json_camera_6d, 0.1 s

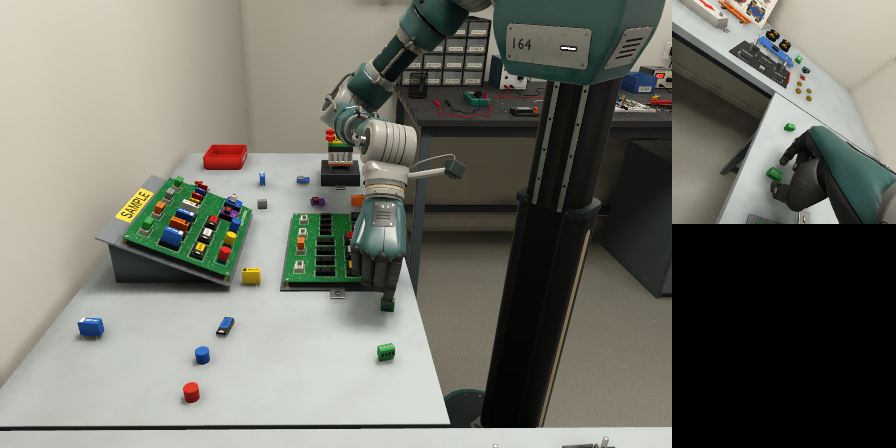R 78 102 757, 0 90 44, -14 43 -89, 13, tips 14 27 124, 15 66 125, 6 44 74, -10 40 66, -21 39 60. Base. Camera 456, 1 -90 -44
{"arm": {"position": [0.078, 0.102, 0.757], "rotation": [0.990, 0.065, -0.124, -0.140, 0.431, -0.891], "gripper": 0.013, "thumb": [0.014, 0.027, 0.124], "index": [0.015, 0.066, 0.125], "middle": [0.006, 0.044, 0.074], "ring": [-0.010, 0.040, 0.066], "little": [-0.021, 0.039, 0.060]}, "base": [0.000, 0.000, 0.000]}

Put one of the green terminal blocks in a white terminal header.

{"arm": {"position": [0.078, 0.110, 0.761], "rotation": [0.990, 0.065, -0.125, -0.140, 0.431, -0.892], "gripper": 0.013, "thumb": [0.015, 0.027, 0.124], "index": [0.015, 0.066, 0.125], "middle": [0.007, 0.044, 0.073], "ring": [-0.010, 0.040, 0.066], "little": [-0.021, 0.039, 0.060]}, "base": [0.000, 0.000, 0.000]}
